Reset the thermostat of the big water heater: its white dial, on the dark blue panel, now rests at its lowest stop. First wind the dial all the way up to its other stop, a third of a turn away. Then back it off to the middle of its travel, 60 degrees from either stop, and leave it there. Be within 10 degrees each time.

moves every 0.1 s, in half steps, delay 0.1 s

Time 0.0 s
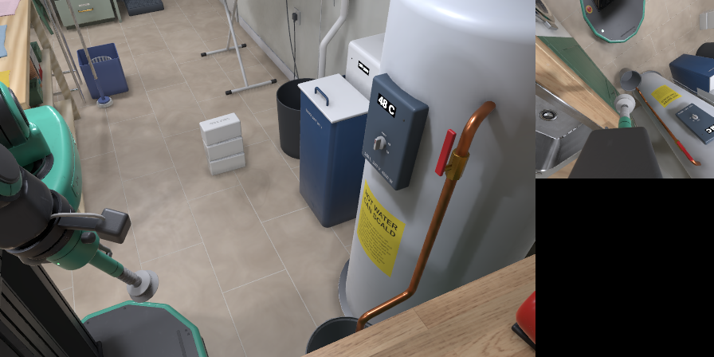C544 R450620327528594522508475597040e394512366

hold
R505502506497494500500
R513506515492486499500
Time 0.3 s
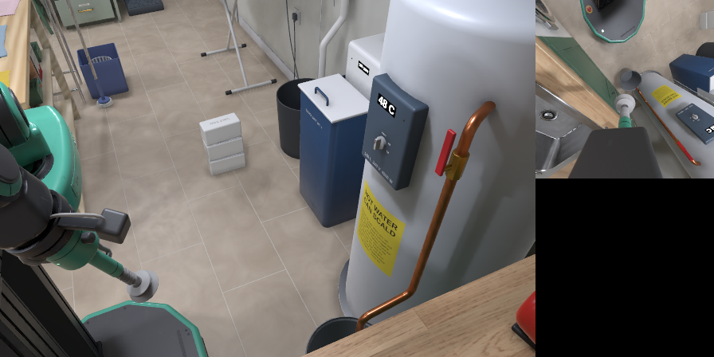C544 R450620327528594521507476597040e394512366

R520510528485474497500
R529512538478464495500
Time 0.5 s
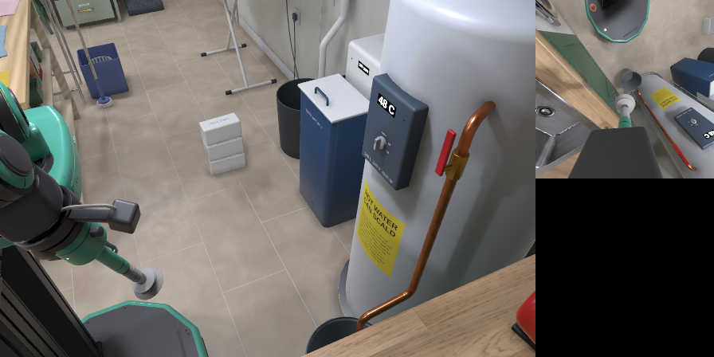C544 R452621329527594519501480598040e394512367

R534516545474458493500
R535518549471452493500
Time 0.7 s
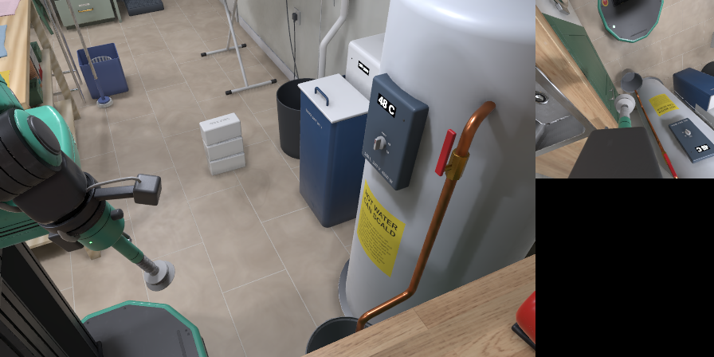C544 R455622333526595515486489598040e394512370

R535518549470450491500
R536516548471450490500
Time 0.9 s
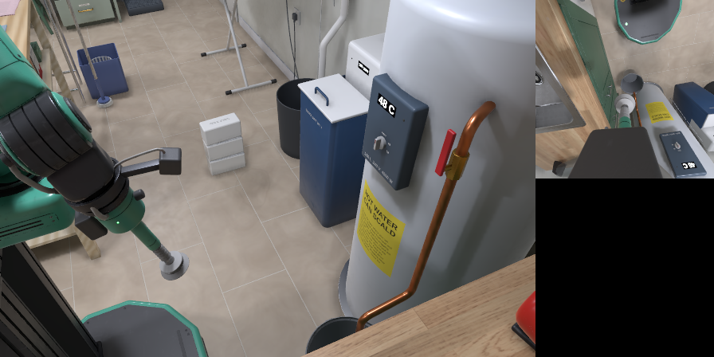C544 R459625339526596508467501594040e394511373

R538518549473450489500
R538518549473452489500
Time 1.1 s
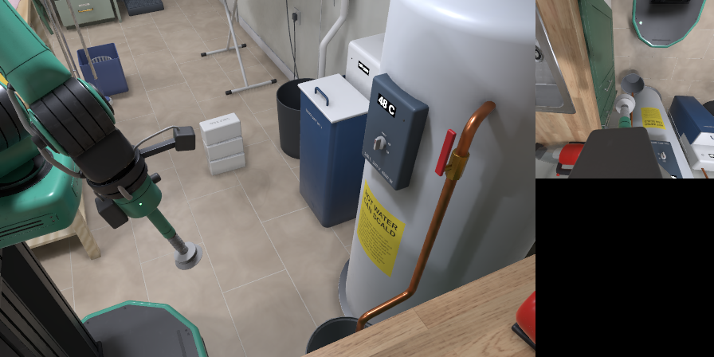C544 R463626344529596503450513586040e393511376

R536518548473452489500
R536518548473450486500
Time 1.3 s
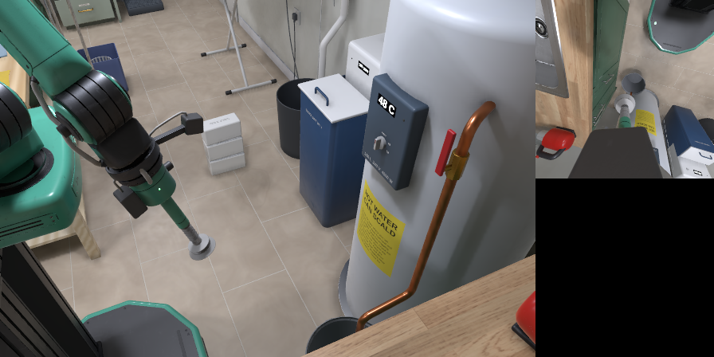C544 R467629349532595498436523573040e393511377

R538518549473450486500e505506509
R536518551473452486500e509508508
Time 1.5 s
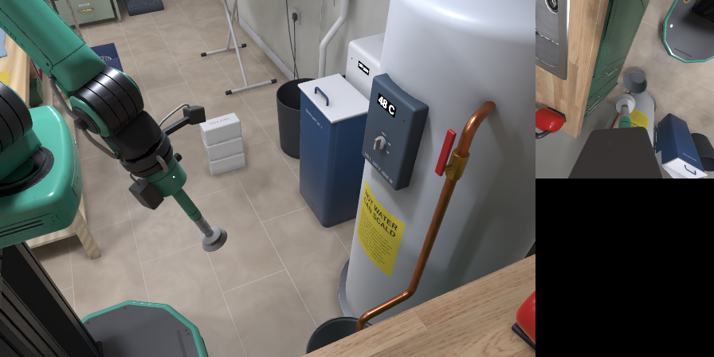C544 R471631355538593495425534557040e394511378

R537518552472452484500
R537518552473454483500
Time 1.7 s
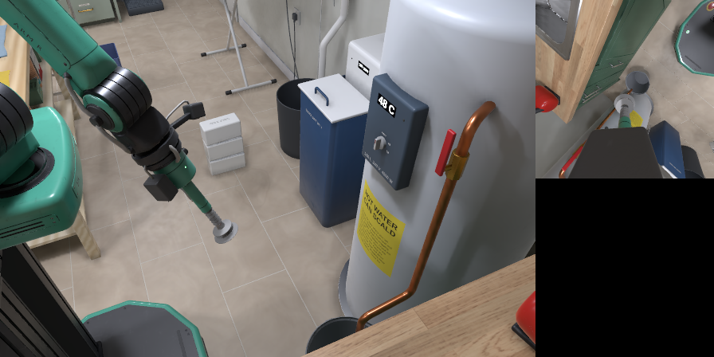C544 R476633360543590492418543538040e395512379

R539518554473454483500
R540516555474454480500
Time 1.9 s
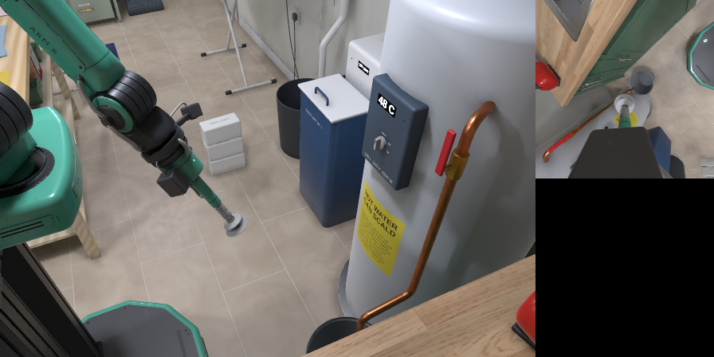C544 R480635365550586491416551518040e398513380

R541518557472456479500
R541518557472456479500
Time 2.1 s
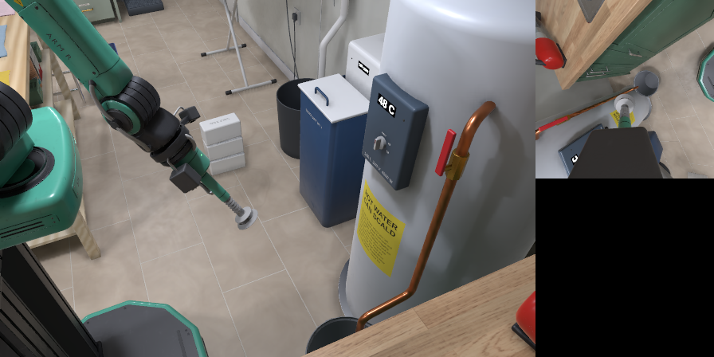C544 R484637371558581491418558498040e402514381

R540520555474458477500
R541520554475458476500
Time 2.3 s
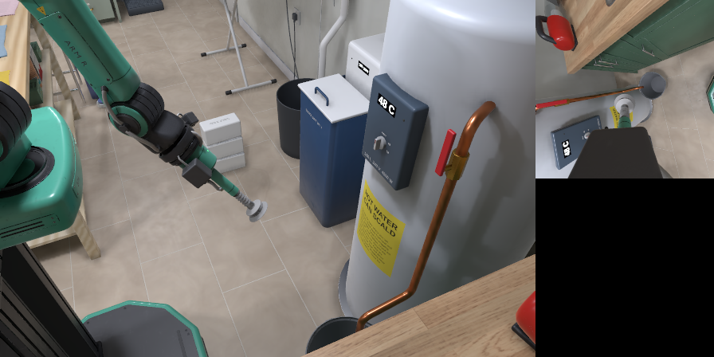C544 R488640377565576492425562479040e408516382

R541520554475460476500
R541520554476462473500
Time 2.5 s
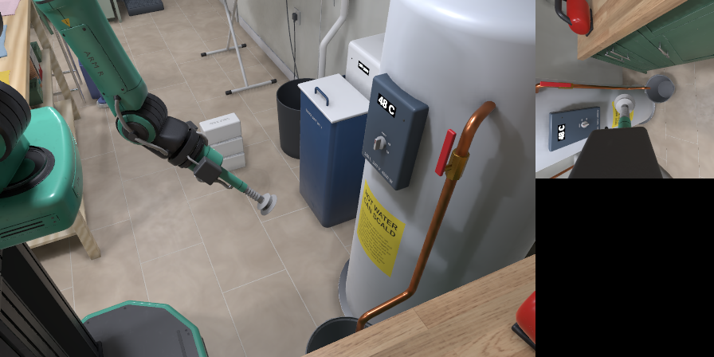C544 R493642383572569496435565461040e415519384

R541520557476462473500
R541520557477464472500
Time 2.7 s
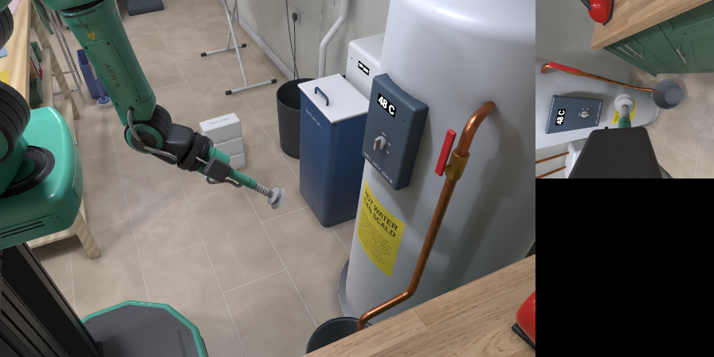C544 R498644390579562500448567447040e423524387

R544522557479466471500
R544522557480468470500
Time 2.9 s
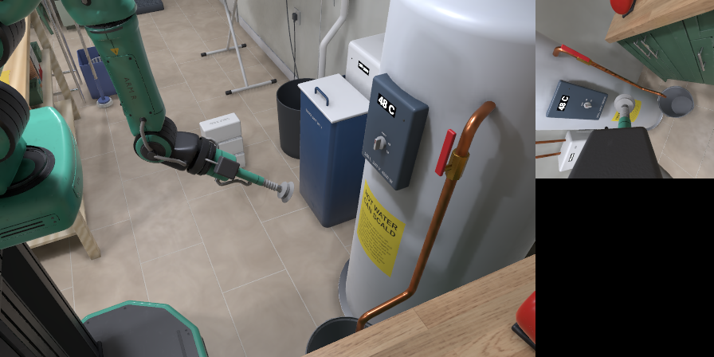C544 R503647396584554506463566434040e430530389

R542520558479470468500
R542522558479470468500
